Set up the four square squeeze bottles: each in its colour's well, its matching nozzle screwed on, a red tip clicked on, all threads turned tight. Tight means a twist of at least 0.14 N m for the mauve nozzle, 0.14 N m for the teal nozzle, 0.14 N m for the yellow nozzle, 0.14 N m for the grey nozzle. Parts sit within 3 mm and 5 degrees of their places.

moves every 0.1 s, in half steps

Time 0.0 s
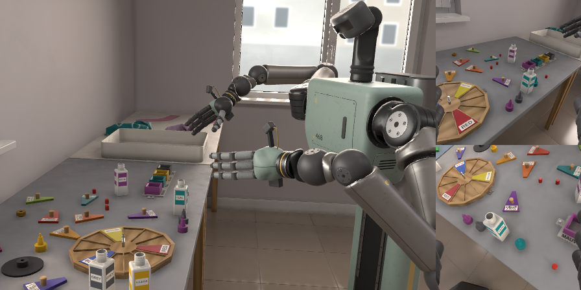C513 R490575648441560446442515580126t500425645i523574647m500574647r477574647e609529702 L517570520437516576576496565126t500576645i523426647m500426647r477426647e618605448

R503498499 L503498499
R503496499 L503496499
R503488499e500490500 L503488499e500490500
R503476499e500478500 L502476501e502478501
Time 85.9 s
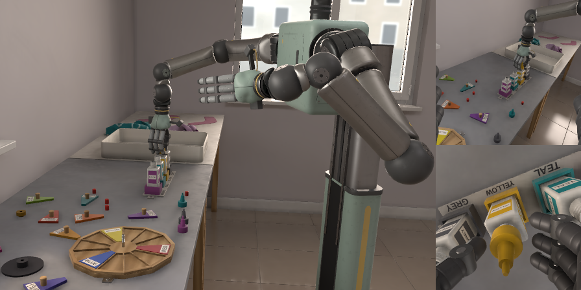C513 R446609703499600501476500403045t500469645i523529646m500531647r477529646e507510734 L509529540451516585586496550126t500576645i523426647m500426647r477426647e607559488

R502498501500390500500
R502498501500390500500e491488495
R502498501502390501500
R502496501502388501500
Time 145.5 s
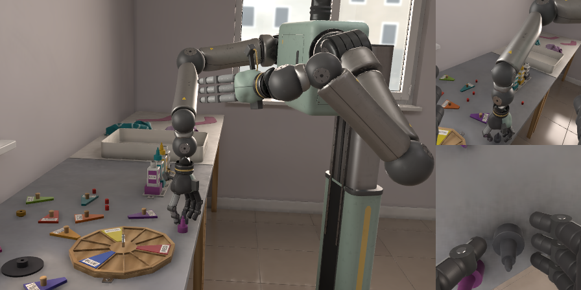C513 R477638592499600499562501579043t500469644i523529647m500530646r477529646e479518650 L509529540451516585586496550126t500576645i523426647m500426647r477426647e607559488

R501504503
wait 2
R502498501
Rt500501500i500498500m500499500r500499500
Rt500504500i500495500m500495500r500495500
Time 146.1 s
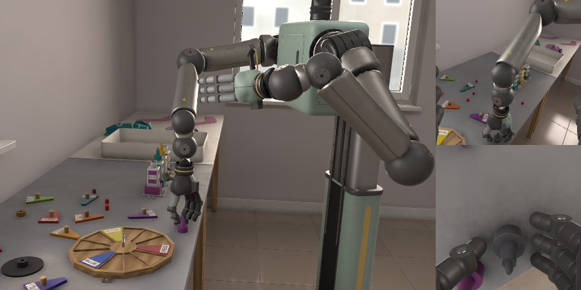C513 R477638592499600499562501579043t500470644i523528647m500530646r477529646e479519650 L509529540451516586586496550126t500576645i523426647m500426647r477426647e607559488

R504498502t500508500i500491500m500492500r500492500
Rt500510500i500495500m500489500r500490500
Rt500504500i500495500m500496500r500496500
Rt500504500i500495500m500495500r500496500
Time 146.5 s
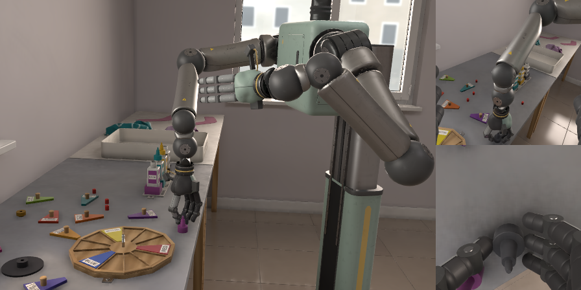C513 R477638592499600499562501579029t500476645i523522647m500523647r477521646e479519650 L509529540451516585586496550126t500576645i523426647m500426647r477426647e607559488

Rt500507498i500496499m500496499r500498499
Rt500522491i500489496m500487496r500489496
Rt500535481i500483493m500480492r500482493
Rt500535479i500483493m500476490r500482493
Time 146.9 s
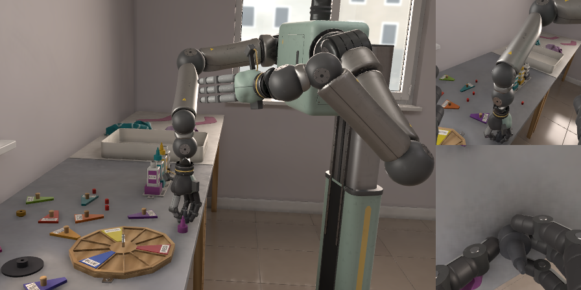C513 R477638592499600499562501579024t500487641i523509642m500529648r477508642e479519650 L509529540451516585586496550126t500576645i523426647m500426647r477426647e607559488

Rt500529483i500487495m500467487r500487495
Rt500519491i500495499m500464488r500497500
R502496501t500510497i500501502m500468491r500502502
R502478501t500505500i500505503m500470492r500505503
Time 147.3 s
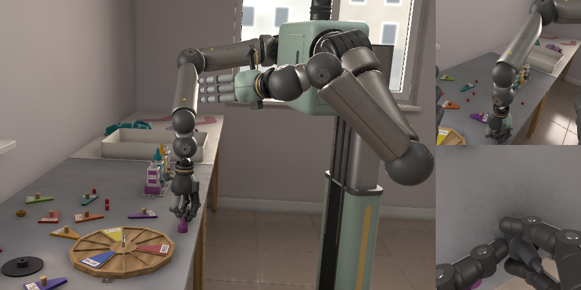C513 R478637592499600499562501579024t500491640i523502640m500533649r477502640e479519650 L509529540451516585586496550126t500576645i523426647m500426647r477426647e607559488

R501454503t500502500i500507503m500474493r500508503
R497422514500498500500t500499501i500508503m500477494r500508503
R496402529501494498500t500497501i500509503m500481495r500509503e487424532
R490400552500490500500t500497501i500508503m500484496
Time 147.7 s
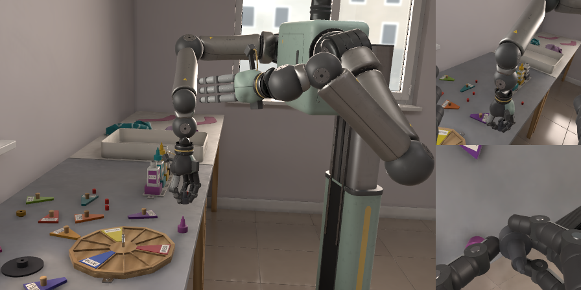C513 R476620595499600499559501581026t500483644i523510644m500527648r477510643e477507656 L509529540451516586586496550126t500576645i523426647m500426647r477426647e607559488

R484410576500490500500i500508503m500487497r500503501
R480422592501490498500i500503501m500485496r500503502
R478432600501490498500t500509497i500498499m500484495r500500501
R477444606501488498500t500514495i500495498m500483495r500497500
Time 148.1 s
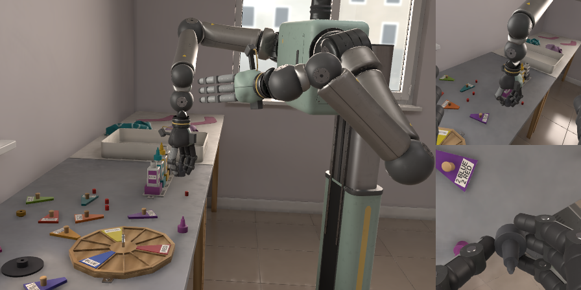C513 R472605613499600500554501584027t500479645i523515645m500523647r477513645e477493676 L509529540451516586586496550126t500576645i523426647m500426647r477426647e607559488

R476452608500486500500t500515495i500495498m500484495r500496499
R475458609500486500500
R476460612500488500500t500512496i500499500m500485495r500499499
R476466612501488498500t500508498i500501501m500486496r500501500e542492600
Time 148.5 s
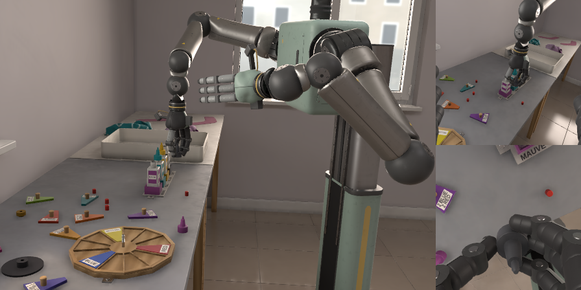C513 R466594640499600500544501590026t500481644i523510644m500525647r477510644e484485699 L509529540451516586586496550126t500576645i523426647m500426647r477426647e608559488

R473468613501486498500t500505499i500503502m500487497r500503501e546498595
R472470615502486501500t500503499i500503501m500488497r500504501e551496587
R474472616502486501500t500503499i500503501m500489497r500504501e555506584
R475476614500486500500t500502499i500503501m500491498r500504501e553518574
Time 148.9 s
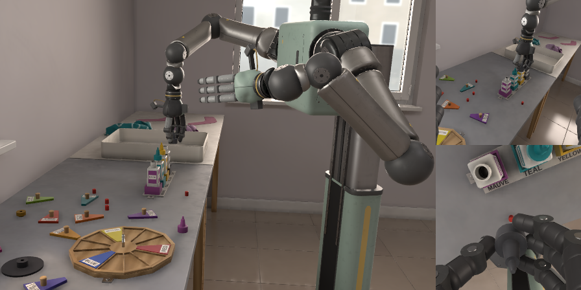C513 R460588666499600500534500594027t500479645i523513645m500524647r477514645e496486720 L509529540451516586586496550126t500576645i523426647m500426647r477426647e607559488

R472478615500486500500i500503501
R471484616502486501500t500505498i500501500m500489497r500501500
R471486616502486501500t500509497i500498499m500488496r500498499
R474492616502488501500t500512496i500496499m500487496r500496499
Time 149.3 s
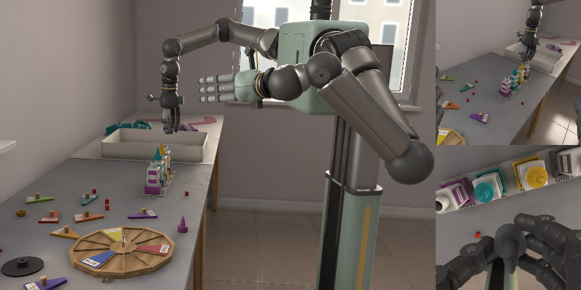C513 R454585692500600500524500597026t500479645i523514645m500523647r477514645e509489734 L509529541451516585586496550126t500576645i523426647m500426647r477426647e607559488

R474498616502488501500t500514496i500496499m500486496r500496499e534510530
R472512615502488501500t500514495e524508520
R473524608502488501500t500512496m500487496
R479538589502490501500t500507497i500501500m500487496r500501500e503526506
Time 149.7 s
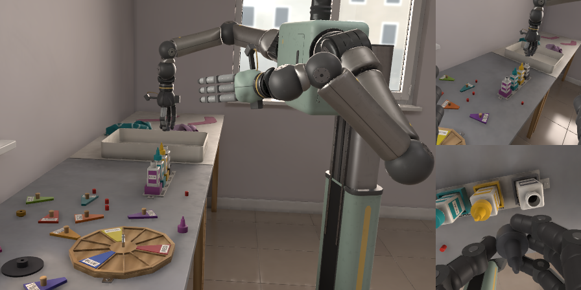C513 R449587714500600500517500599026t500481644i523511645m500524648r477511644e515491739 L509529541451516585586496551126t500576645i523426647m500426647r477426647e607559488

R486550568502494501500t500504499i500502501m500489497r500502501e496530503
R493556542502496501500t500502499i500503501r500503501e495532502
R498554521501496503500t500502500i500503501m500490498e489528494
R501544507m500491498r500503501e491522495
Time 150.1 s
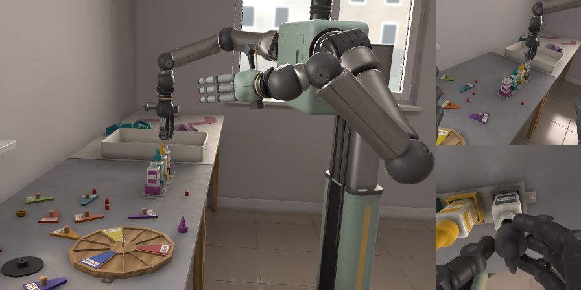C513 R447601725500600501512499599027t500479645i523514646m500523647r477514645e514498739 L509529541451516585586496551126t500576645i523426647m500426647r477426647e607559488

R501526498t500504499m500489497r500501500e495516497
R503510499500500500500t500506498
R503502499t500506498m500491497
hold
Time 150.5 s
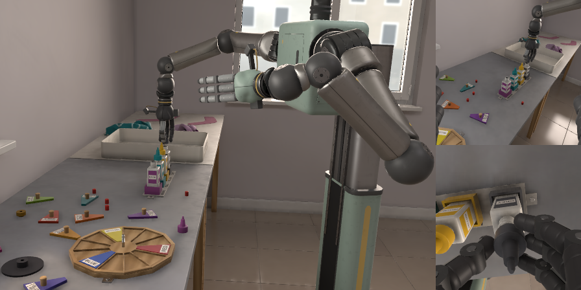C513 R447603725500600501512499599027t500479645i523514646m500523647r477514645e513500738 L509529541451516585586496550126t500576645i523426647m500426647r477426647e607559488

R503498499
Rt500506498m500490497
Rt500507498i500499500m500489497r500499500
Rt500508498
R501496498
Rt500507498m500490497
Rt500506498r500501500
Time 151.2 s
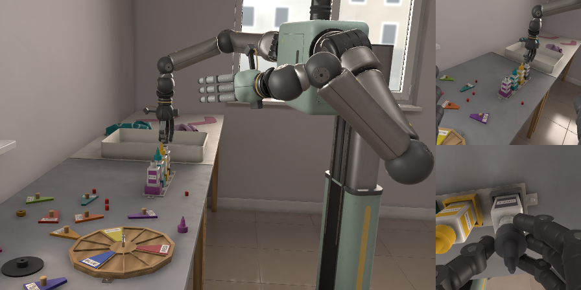C513 R447603725500600501512499599027t500479645i523514646m500523647r477514645e513500738 L509529541451516585586496550126t500576645i523426647m500426647r477426647e607559488

Rt500504499i500501500m500491498
Ri500502500m500492498r500502501
R504502497t500503499
R504508497502498501500t500504499
R504514497
R504518497t500506498i500499500m500490497r500499500
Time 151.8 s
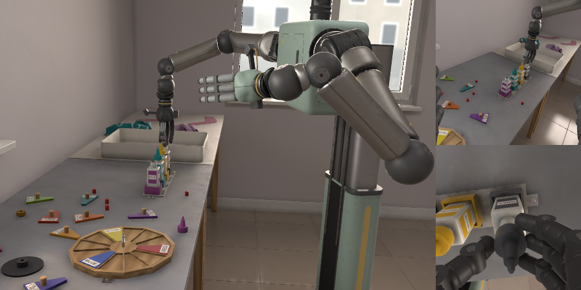C513 R447605724499600501511499599027t500478645i523515646m500523647r477515646e512501738 L509529541451516585586496550126t500576645i523426647m500426647r477426647e607559488

R504518500499500502500
R503512499
R503504499
hold
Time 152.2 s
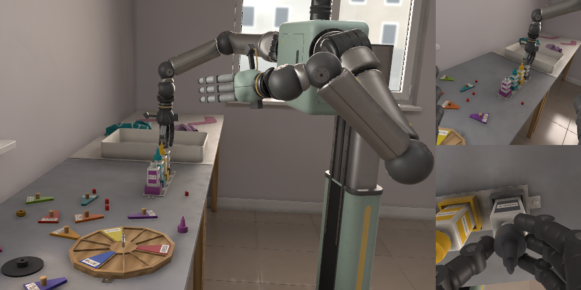C513 R447608724499600501511499599027t500479645i523514646m500523647r477515646e512502738 L509529541451516585586496550126t500576645i523426647m500426647r477426647e607559488

Rm500492498
hold
R502500501
R502500501500512500500
R503500499500534500500
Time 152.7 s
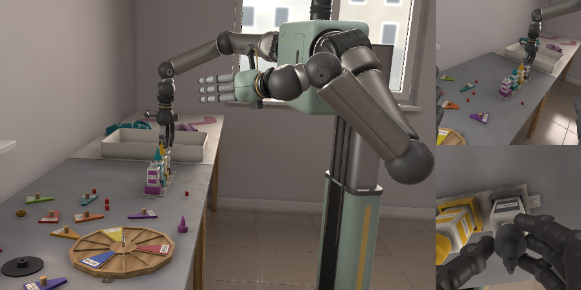C513 R447608724499600501515499599027t500479645i523514646m500523647r477515646e512502738 L509529541451516585586496550126t500576645i523426647m500426647r477426647e607559488

R503500499500562500500
R502500501500590500500
R500500500499604502500
R500500500499608502500
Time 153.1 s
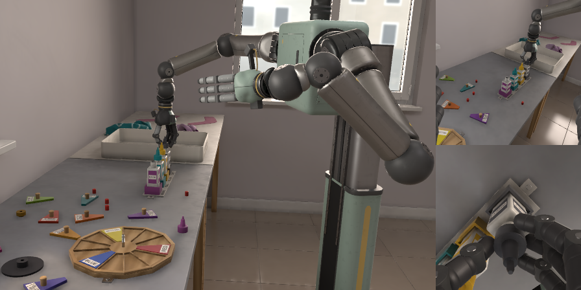C513 R447608724499600501577500564027t500479645i523514646m500523647r477515646e513504739 L509529541451516585586496550126t500576645i523426647m500426647r477426647e607559488

R502500501500610500500
R500500500500610500500e493502496
R500500500499610502500
R500500500499608502500
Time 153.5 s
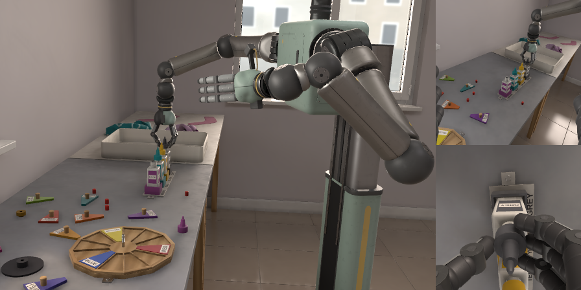C513 R447609724499600501600501496027t500479645i523514646m500523647r477515646e513505739 L509529541451516585586496550126t500576645i523426647m500426647r477426647e607559488

R501500503499608502500
R501500503499610502500
R502500501500610500500
R502500501500608500500
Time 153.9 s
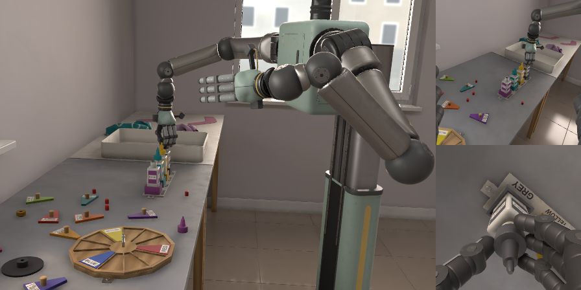C513 R447609725499600501557502418027t500479645i523514646m500523647r477515646e513508739 L509529541451516585586496550126t500576645i523426647m500426647r477426647e607559488

R502500501499608502500m500490498e500500500
R502500501499610502500
R502498501499610502500
R504500502499610502500
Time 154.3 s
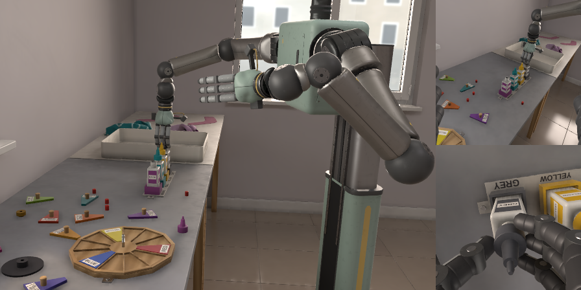C513 R447609725499600501488501401027t500479645i523514646m500523647r477515646e514508739 L509529541451516585586496550126t500576645i523426647m500426647r477426647e607559488

R502500501499610502500m500491498
R503500499500612500500
R503500499500610500500
R503500499499608502500t500505499i500501500m500492498e500500500
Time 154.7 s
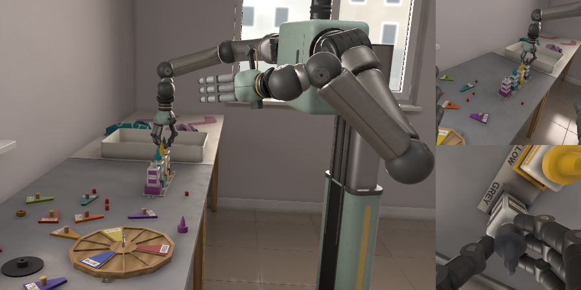C513 R447609725499600501413500451027t500479645i523514646m500523647r477515646e514511739 L509529541451516585586496551126t500576645i523426647m500426647r477426647e607559488

R504500500499608502500r500501500
R504500500499610502500
R503500499497610501500
R501500498497610501500
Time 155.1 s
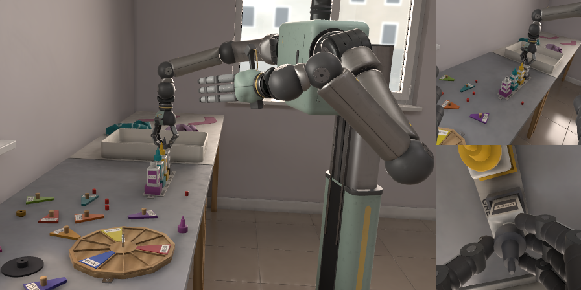C513 R447609725499600501405499533027t500478645i523515646m500523647r477515646e515511740 L509529541451516585586496550126t500576645i523426647m500426647r477426647e607559488

R503500499500584500500m500491498
R503500499500538500500
R502500501500510500500
hold
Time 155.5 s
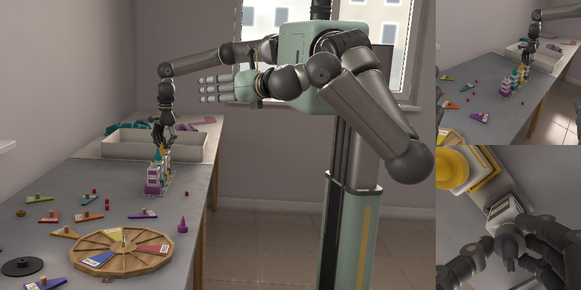C513 R447609725499600501418499558027t500478645i523515646m500523647r477515646e515512740 L509529541451516585586496550126t500576645i523426647m500426647r477426647e607559488

hold
Rt500503499m500496499
R501500498500496500500t500501500m500500501
R501500498500480500500t500499500i500501500m500501500r500501500
R503500499500462500500
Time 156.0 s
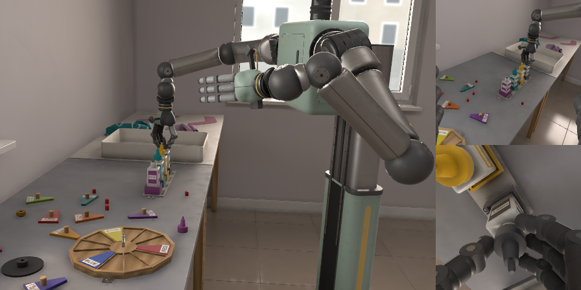C513 R447609724499600501412499548029t500477646i523516646m500524648r477516646e515512740 L509529541451516585586496550126t500576645i523426647m500426647r477426647e607559488

R502498501500430500500t500498500i500502500m500501499r500502500e496490498
R500498500500404500500i500502500r500502500
R499496497502392501500t500495499i500506500m500505499r500506500
R502498496502390501500t500493499i500510500m500507499r500511500
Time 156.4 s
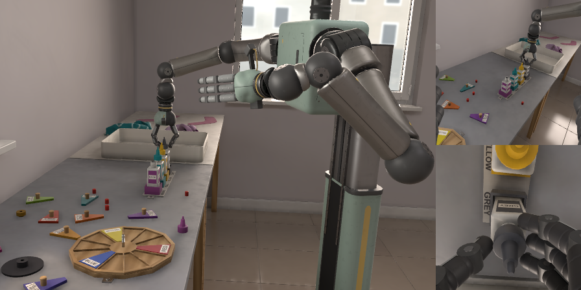C513 R447609724499600501402499479034t500475645i523519646m500527647r477519646e515511740 L509529541451516585586496550126t500576645i523426647m500426647r477426647e607559488

R501496498501390498500t500493500i500511501r500511501
R503498499501388498500t500495500m500503500
R503498499500388500500m500499500r500504500e494492499
R503498499500388500500i500502500m500499500
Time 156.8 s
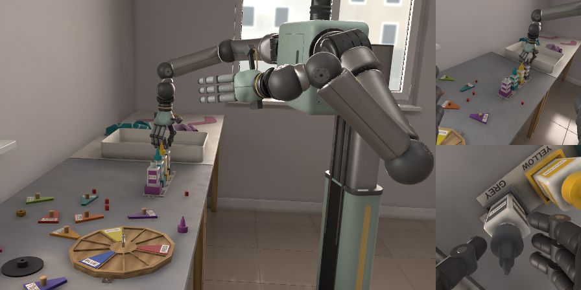C513 R447609724499600501451500413044t500469645i523528647m500530647r477529647e514510739 L509529541451516585586496550126t500576645i523426647m500426647r477426647e607559488

R503496499501388498500
R503498499501390498500i500501500
R500498500500390500500e493492496
R502498501500390500500
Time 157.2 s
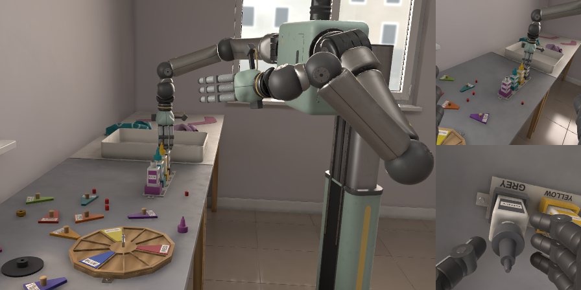C513 R447609724499600501523501403044t500469645i523529647m500530647r477529646e514508739 L509529541451516585586496550126t500576645i523426647m500426647r477426647e607559488

R503496499502390501500
R503498499502390501500
R502498501500388500500e495490497
R502498501501388498500
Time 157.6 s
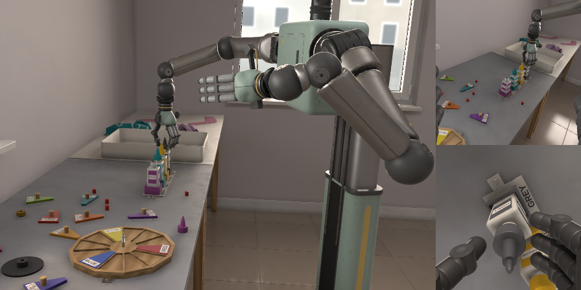C513 R447609724499600501593501463044t500469645i523529647m500530647r477529646e513507739 L509529541451516585586496550126t500576645i523426647m500426647r477426647e607559488

R501496498500390500500
R503498499500390500500
R504498502502390501500e494488499
R502498501502388501500
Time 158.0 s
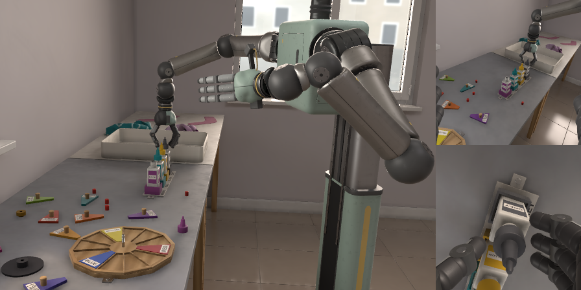C513 R447609725499600501594501534044t500469645i523529647m500530647r477529646e513505739 L509528541451516585586496550126t500576645i523426647m500426647r477426647e607559488

R500498500500390500500
R502500501501390498500
R503498499501388498500
R503498499500396500500e496486495
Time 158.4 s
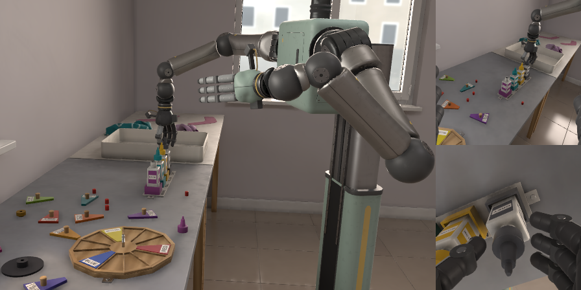C513 R447609725499600501527499596044t500469645i523529647m500530647r477529646e512503738 L509529541451516585586496551126t500576645i523426647m500426647r477426647e608558488

R503498499500436500500
R503496499500480500500
hold
hold
Rt500507500m500491500
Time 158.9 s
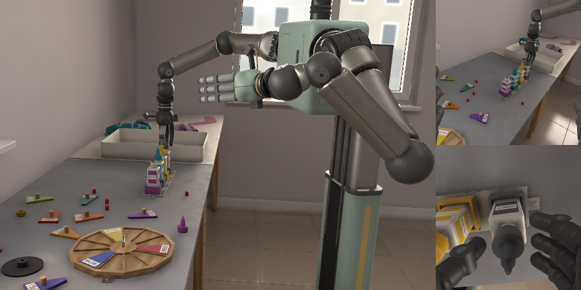C513 R447609725499600501509499600044t500469645i523529647m500530647r477529646e512502738 L509529541451516585586496550126t500576645i523426647m500426647r477426647e607559488

Rm500488502
Rm500488502
Rm500487500
Rm500484498
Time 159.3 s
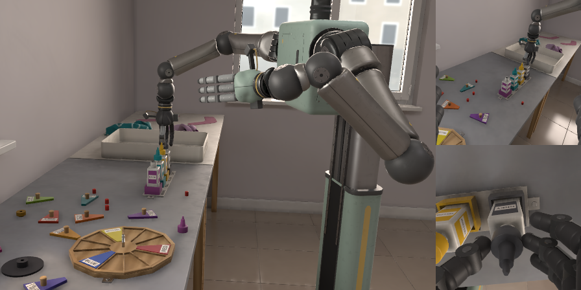C513 R447609725499600501509499600028t500474645i523529647m500520649r477529646e512502738 L509529541451516585586496550126t500576645i523426647m500426647r477426647e607559488

Rt500503499m500483497
Rt500506498m500482495
Rt500509497m500483495
Rt500513496
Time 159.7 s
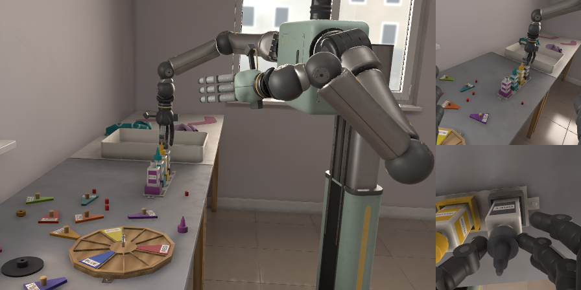C513 R447609725499600501509499600026t500471646i523529647m500515649r477529646e512502738 L509529541451516585586496550126t500576645i523426647m500426647r477426647e607559488

Rt500517495
Rt500519494
hold
hold
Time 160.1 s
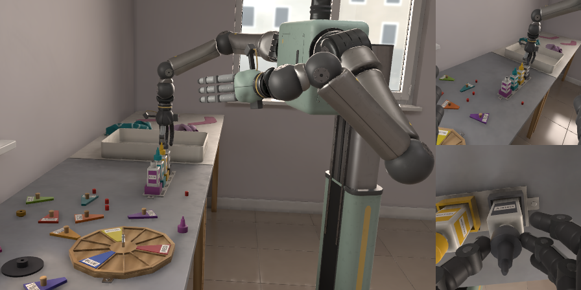C513 R447609725499600501509499600026t500475645i523529647m500518650r477529646e511502738 L509529541451516585586496550126t500576645i523426647m500426647r477426647e607559488

hold
R503500499499522502500
R503500499499550502500
R504500500499578502500
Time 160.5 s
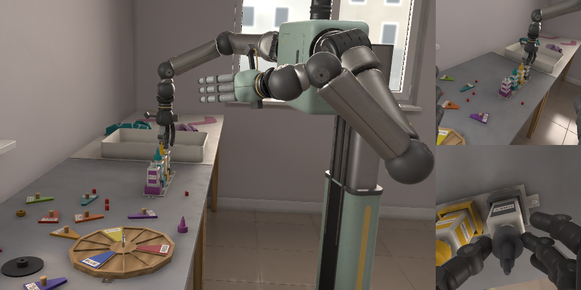C513 R447609725499600502527499596025t500476645i523529647m500519651r477529646e512502738 L509529541451516585586496550126t500576645i523426647m500426647r477426647e607559488

R504500500497598501500
R504500500497608501500
R504500497499610502500
R504500497499610502500
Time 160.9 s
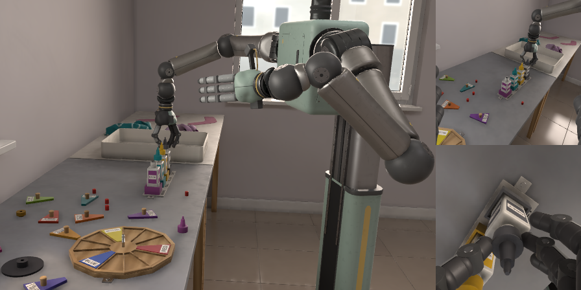C513 R447609725499600502587500549025t500476645i523529647m500519651r477529646e513505739 L509529541451516585586496550126t500576645i523426647m500426647r477426647e607559488

R504500497499610502500e502504501
R502500496497610501500
R500500496499610502500
R501500498499612502500
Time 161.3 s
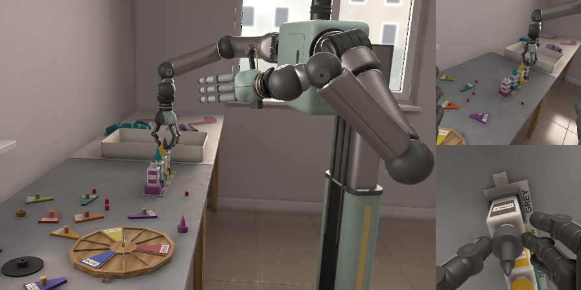C513 R448609724499600501598501479025t500476645i523529647m500519651r477529646e513506739 L509529541451516585586496550126t500576645i523426647m500426647r477426647e607559488

R501500498499612502500
R501500498499610502500e496504500
R501500498499610502500
R500500500501610503500
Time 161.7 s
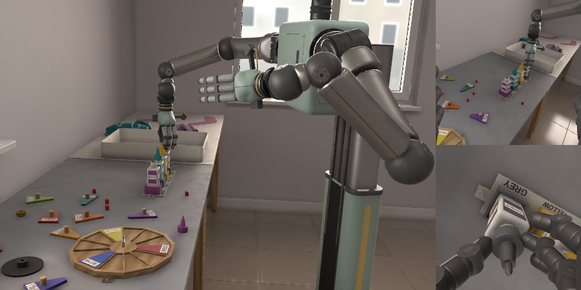C513 R448609723499600501540501408025t500476644i523529647m500519651r477529646e514508739 L509529541451516585586496550126t500576645i523426647m500426647r477426647e607559488

R500500500502610501500
R500500500500608500500
R497500501499610502500
R499500502499610502500e492502498
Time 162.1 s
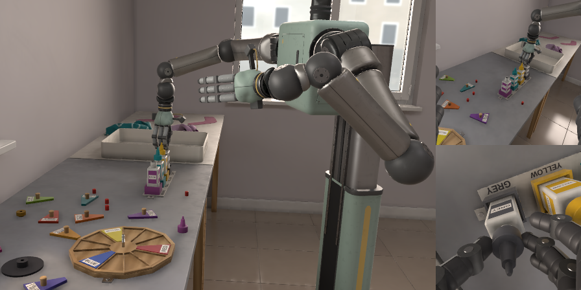C513 R447609723499600501468501405025t500477644i523529647m500519651r477529646e514510739 L509529541451516585586496550126t500576645i523426647m500426647r477426647e607559488

R500500500500610500500
R500500500500610500500
R501500503500610500500
R501500503500610500500
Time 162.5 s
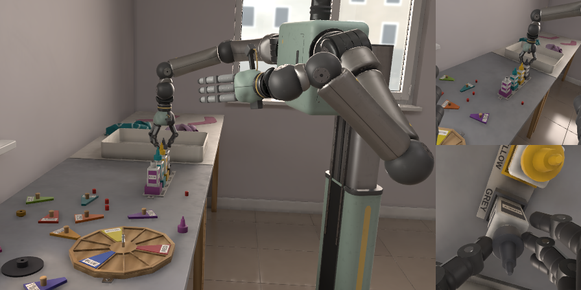C513 R446609723499600501405499470025t500477644i523529647m500520651r477529646e514511739 L509529541451516585586496550126t500576645i523426647m500426647r477426647e607559488

R501500503500610500500
R501500503500610500500
R502500501499602502500e498502499
R502500501499562502500
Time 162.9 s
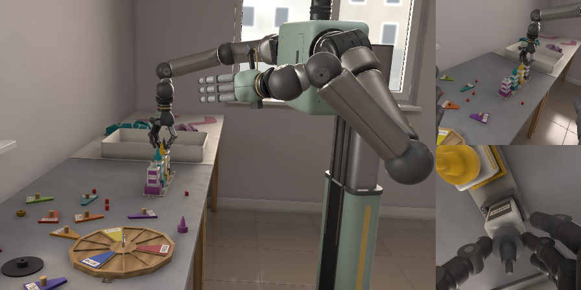C513 R446610724499600501412498548025t500477644i523529647m500520651r477529646e514512739 L509529541451516585586496550126t500576645i523426647m500426647r477426647e607559488

R503498499500522500500
hold
hold
Rt500499501m500485496
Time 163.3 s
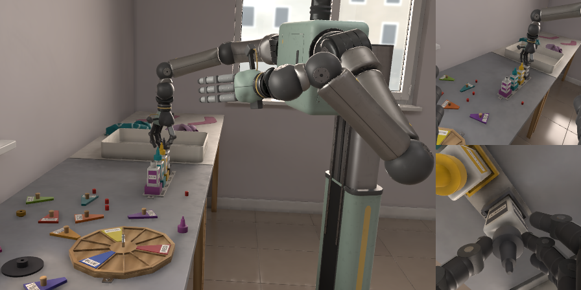C513 R446610724498600501418498557025t500477644i523529647m500520651r477529646e514512739 L509529541451516585586496550126t500576645i523426647m500426647r477426647e607559488

Rt500499500m500495499
R503500499498498499500m500501500
R502500501500494500500i500501500r500501500
R502500501500480500500t500502499i500502500m500502500r500502500
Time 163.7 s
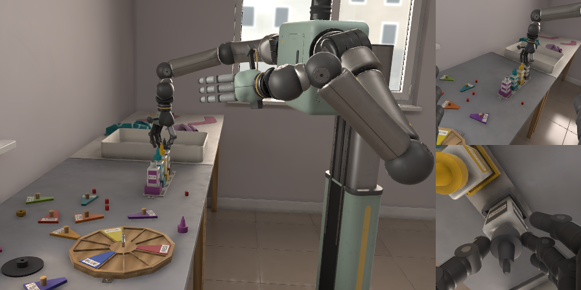C513 R446610724499600501416498555029t500474645i523529647m500521651r477529646e514512739 L509529541451516585586496550126t500576645i523426647m500426647r477426647e607559488

R503498499500460500500t500500499m500501500
R503498499501432498500t500498500i500504500m500503499r500504500
R503498499501410498500t500494500i500505500m500504498r500506500
R503498499500398500500i500504500m500503497r500504500
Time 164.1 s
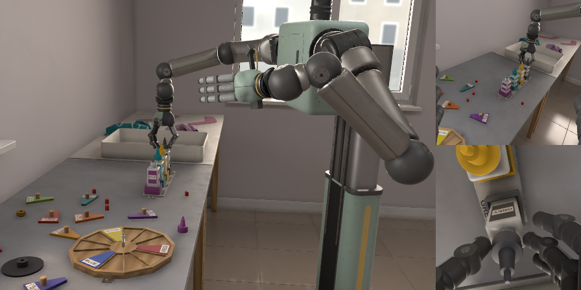C513 R446610724499600501402499519031t500474644i523532647m500522650r477532646e514512739 L509529541451516585586496550126t500576645i523426647m500426647r477426647e607559488

R503498499500394500500i500501500m500503497r500502500e496488498
R504498500500394500500t500498500i500499500m500504498r500499500
R503498499500396500500i500498500m500506499r500498500
R504498502503396499500i500497500r500497500
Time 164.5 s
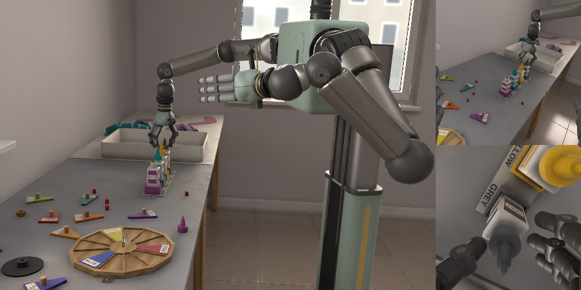C513 R447610724499600501424500435040t500469645i523534647m500527647r477534646e514510739 L509529541451516585586496550126t500576645i523426647m500426647r477426647e607559488

R502498501502398501500i500497500m500503499r500497500
R504498500500396500500i500497500r500497500
R504498500501396498500r500497500e493488496
R503498499501396498500
